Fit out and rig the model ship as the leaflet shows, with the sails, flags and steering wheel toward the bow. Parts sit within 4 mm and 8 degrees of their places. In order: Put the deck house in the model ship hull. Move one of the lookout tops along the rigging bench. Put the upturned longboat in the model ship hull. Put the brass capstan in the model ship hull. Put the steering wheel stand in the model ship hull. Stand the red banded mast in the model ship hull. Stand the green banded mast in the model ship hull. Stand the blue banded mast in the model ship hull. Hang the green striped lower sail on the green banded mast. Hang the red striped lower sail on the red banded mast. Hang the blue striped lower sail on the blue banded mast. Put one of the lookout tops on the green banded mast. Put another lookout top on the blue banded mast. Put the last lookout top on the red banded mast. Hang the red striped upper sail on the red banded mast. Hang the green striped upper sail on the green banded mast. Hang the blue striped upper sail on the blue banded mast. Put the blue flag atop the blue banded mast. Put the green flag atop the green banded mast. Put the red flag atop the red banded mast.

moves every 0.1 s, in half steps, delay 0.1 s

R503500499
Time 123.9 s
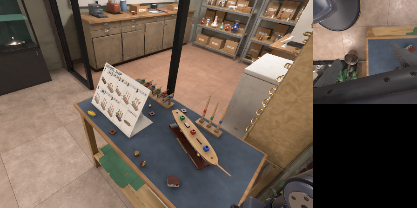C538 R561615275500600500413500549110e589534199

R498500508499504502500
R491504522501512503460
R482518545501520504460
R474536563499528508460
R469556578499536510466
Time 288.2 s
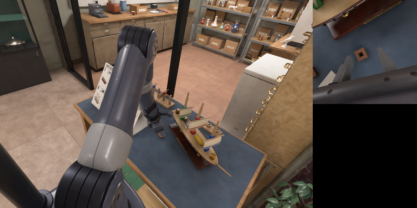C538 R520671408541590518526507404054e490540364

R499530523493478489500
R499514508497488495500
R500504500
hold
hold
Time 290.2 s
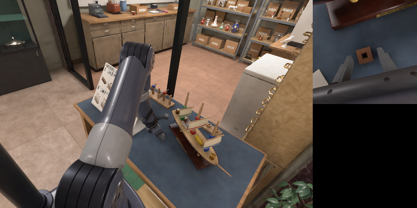C538 R520683412544587519540500408054e489553373

hold
R501498498500500500460
R501498498500500500460
R501498498500500500460
R501498498500500500460
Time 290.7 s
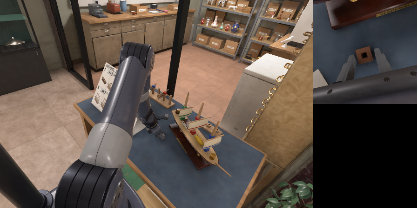C538 R520683412544587519540500408038e488554373

R501498498500500500467
hold
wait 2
R501476498
R503450499
R506420502
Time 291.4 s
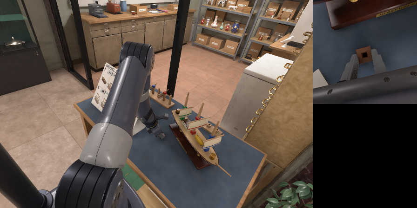C538 R520682412544587519540500408031e488552372

R513396506
R522378509
R530374512502500501500
R535372515
R539374517
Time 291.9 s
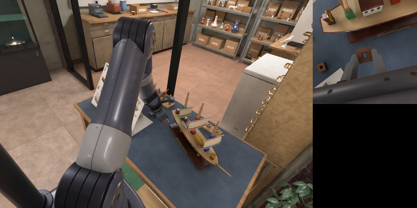C538 R525654414544587520540501408031e488532358

R544376520502500501500
R548378521
R546386519502500501500
R543402518
R535428515
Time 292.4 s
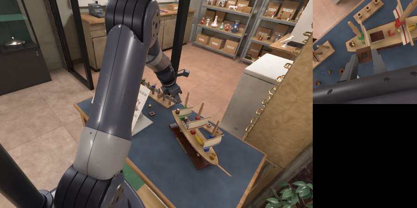C538 R536621420544587521540502408031e489520344

R524456510
R513478504
R506492500502500501500
hold
hold
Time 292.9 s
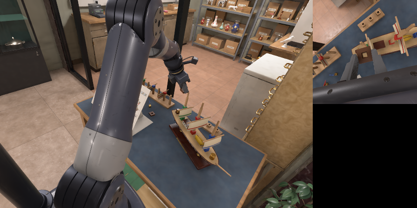C538 R542610423544587522540503408031e490519341

hold
hold
R499500497
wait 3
R509502505498500499500
R520504510
R525506514496500499500
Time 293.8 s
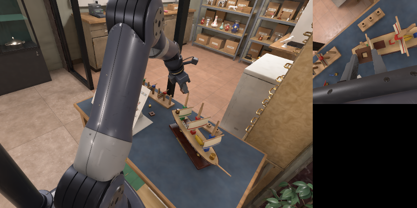C538 R542610423544587521540503408031e491519342

R524506512
R520508510499500497500
R517508507499500497500
R510510503
R504510501
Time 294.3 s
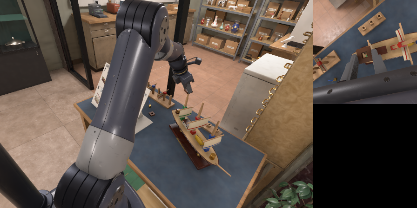C538 R548613427545587519540500408031e494524347

R501510498
R501510498
R501516498
R501520498
R499522496
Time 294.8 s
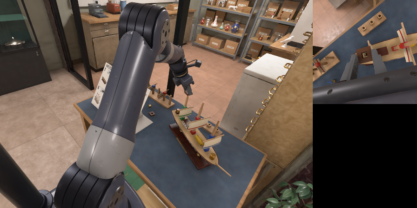C538 R549616428545587519540499408031e495525348

R499522496
R499518497
R501514498
R501512498
R501512498
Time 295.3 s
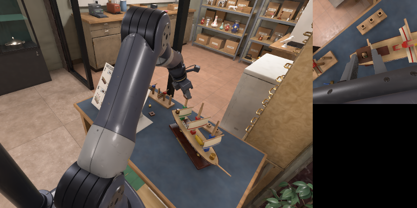C538 R549622428545587519540499408031e496527350

R499516497
R499522497
R499536497
R501550498
R501550498
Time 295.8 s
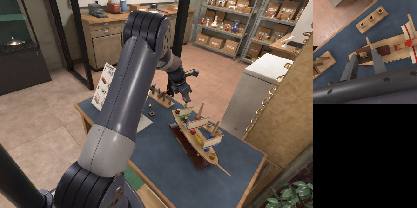C538 R548629428545587519540499408031e497530353

R501540498
R501526496
R501518496
R499514496
hold
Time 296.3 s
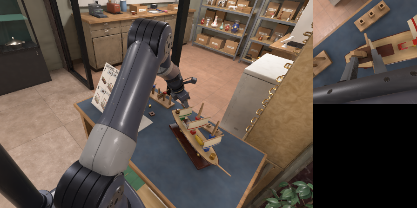C538 R549637428545587520540500408031e498534356

hold
hold
R502512494497500503517
hold
hold
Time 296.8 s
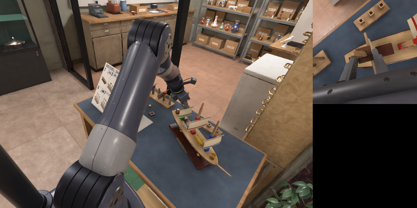C538 R548639428545587519540499408039e498534357

hold
R499496497
hold
R499488497
R499468497
R499442497
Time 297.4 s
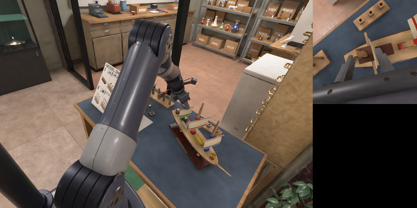C538 R549638428544588519540499408048e498535357

R501414498
R501402498
R499406497
R492426493500502500500
R481456486500504500500
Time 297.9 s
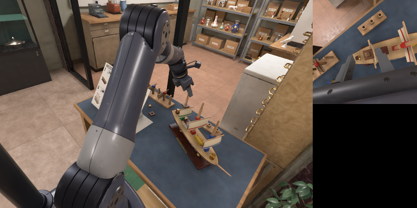C538 R548615428545588519540499408048e495526349

R463488471501510503506
R438512457501516504500
R418530449501520504500
R404542444500524506500
R400550445500526506500
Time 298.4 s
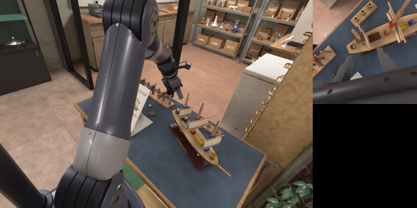C538 R533617418544589514528501404054e488520343

R397554448500526506500
R394558456500528506500
R395560460499528504500
R395564467499530504500
R395566475501530504500
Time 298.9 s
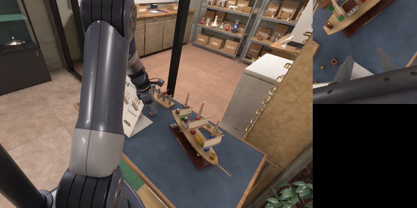C538 R505632406542591503502502400054e477520345

R394570483501532504500
R396572490499532504500
R399572500499532504500
R401574506499532502500
R403578515499532502500
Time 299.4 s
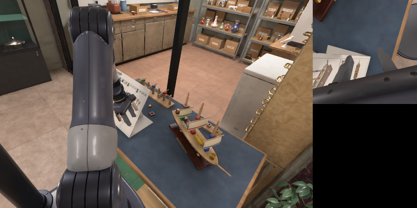C538 R476652404539592490473501404054e463530358

R406578525499530502500
R415576530500528500500
R427570531500524500500
R445560527500518500500
R467544517500512500500
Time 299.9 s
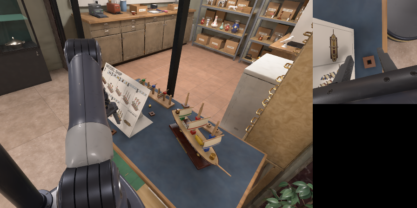C538 R453672412535591479449500414054e449553371

R484526510500506500500
R497508503
R500500500
R501498498
hold
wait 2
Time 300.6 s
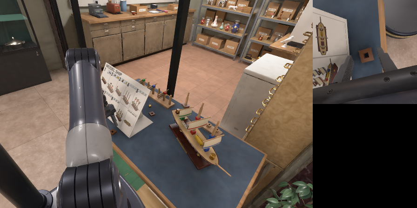C538 R450677414535591478445500416054e447561374

R503498499
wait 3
R498512499501502503500
R496528499
R499530497
R499522497
R501510498
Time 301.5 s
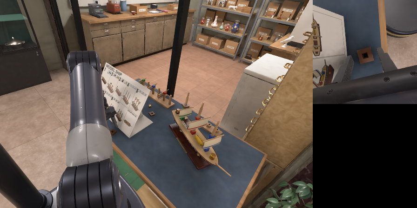C538 R450682414534591477445500417054e446564375

R501504498
hold
R501498498500500500460
R501498498500500500460
R501498498500500500460
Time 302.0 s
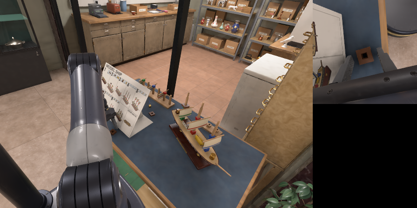C538 R450683414533592478445500417049e446566376

R501498498500500500460
hold
hold
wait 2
R503482497
R509462490
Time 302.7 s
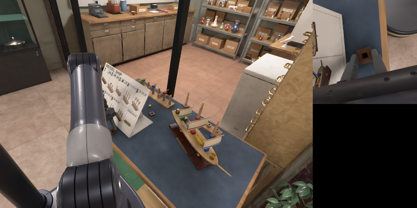C538 R450683414534591477445500417031e446566376

R526448472500504500500
R546442456500508500500
R562436442502512501500
R575432436502514501500
R582430434499514502500
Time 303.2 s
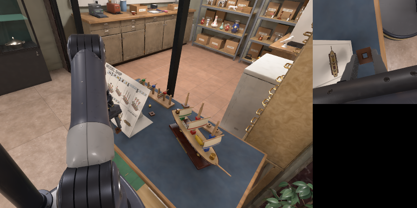C538 R461668403531592477439501421031e453549370

R586430435499514502500
R588432442500514500500
R593432446500514500500
R597432451500514500500
R598434456500514500500
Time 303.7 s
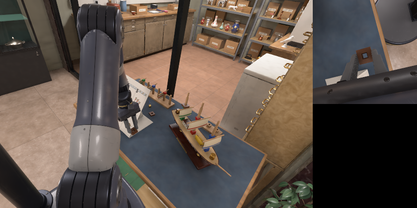C538 R485650387526593473429500430031e469529356

R601434461500514500500
R603436466500514500500
R606436471501514498500
R608436476499514497500
R610438483498514499500
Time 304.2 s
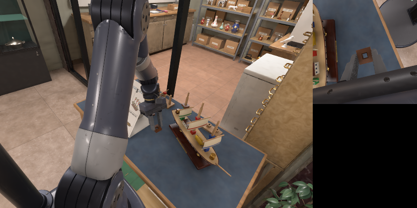C538 R512633378522593471420500440031e484518341

R613440488500514500500
R612444491500514500500
R613444496501514498500
R615448501499514497500
R612450504498512499500
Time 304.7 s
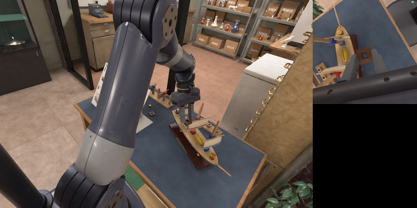C538 R543617376518593468413500451031e496516335

R602458509500512500500
R589468509501510498500
R567484509499508497500
R542494505
R520498502500502500500
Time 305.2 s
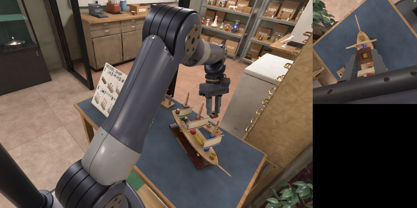C538 R566608379515592465408500460031e508524338

hold
R499500497
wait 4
R497500497
hold
hold
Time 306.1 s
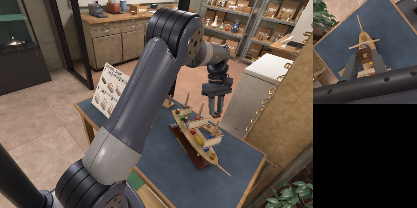C538 R568609379515593465408499460031e510525339

hold
R505500491
R512500483
R515502480497500501500
R514504481
R511506485
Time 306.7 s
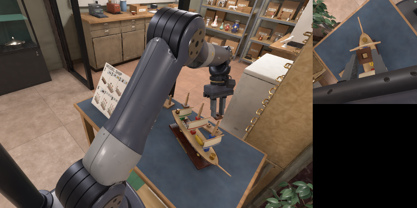C538 R570609376514592464408499460031e511525338

R508506488
R504508493
R501512496498500499500
R499514497
R499514497
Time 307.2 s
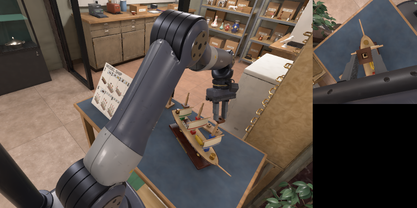C538 R572612374514592463408498460031e513526338

R499520497
R501526498
R501524498
R499518497
R498514499
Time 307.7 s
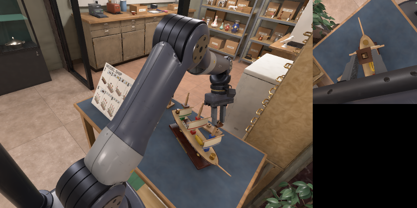C538 R572618374514592463408498460031e514528340

R498512499
R499514497
R499520497
R500536500
R500550500
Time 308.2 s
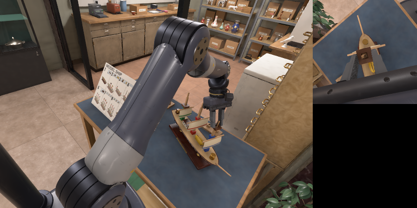C538 R572622375514592463408498460031e515529341

R498552499
R498544499
R499532497
R499520497
R499508497
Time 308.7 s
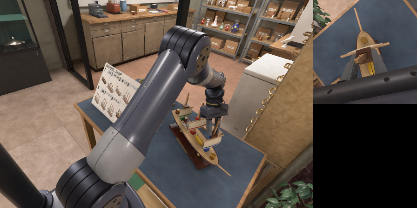C538 R572635375514592463408498460031e518535344

hold
hold
R499508496501500503517
hold
R499506496500500500500
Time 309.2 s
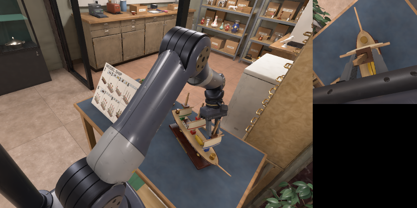C538 R572636375514592463408498460038e518535345

hold
hold
hold
R501486498
R500466500
R498436499
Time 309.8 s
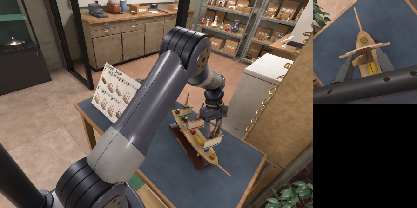C538 R572635375514592463408498460048e518535344

R499406497
R498384499
R497374501502502501500
R490382512505514497506
R476404528513530493500
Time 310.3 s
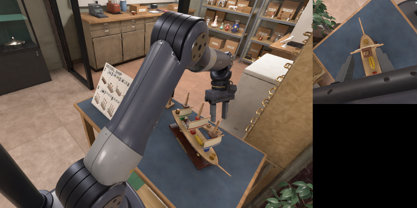C538 R572610375514592464408499460048e512526338

R460438546518546491500
R450470558522560490500
R448498563524566491500
R445514567525570493500
R445526567523570495500
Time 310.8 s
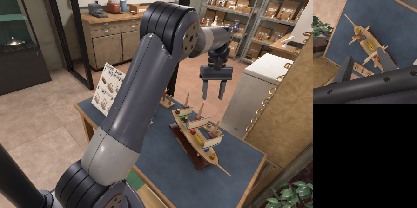C538 R561596388508597475401510505054e507523338

R445536567522570497500
R445542567521572500500
R446546565520572502500
R446552565519572506500
R446556565518572508500
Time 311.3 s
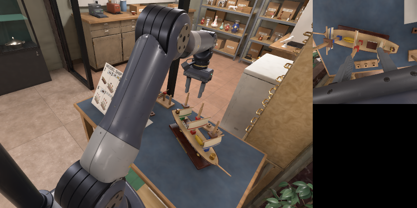C538 R546606407499600493426504567054e504525343

R446558565516572509500
R446562565515572513500
R446568565514572515500
R448570565514570517500
R446574565512570521500
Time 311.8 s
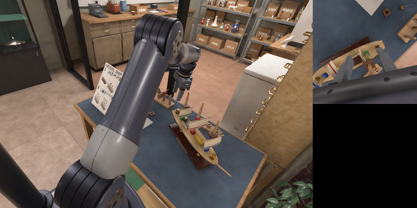C538 R532623425490599511485488598054e503531351

R446580565509570524500
R448584565509568526500
R448590565509568526500
R448596563508566528500
R450600560505562529500
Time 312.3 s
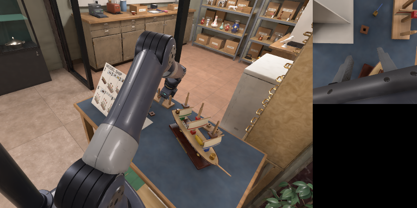C538 R517645444481594528551485585054e502544363

R456602551504554528500
R464600541503542524500
R476584528503528516500
R489560513503516509500
R497534503
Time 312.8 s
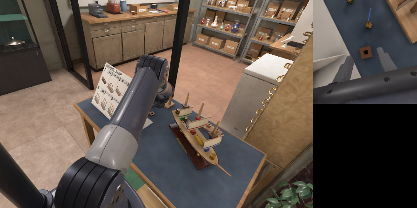C538 R506672458476588540584499554054e500565374

R501514498
hold
hold
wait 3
R501496498
hold
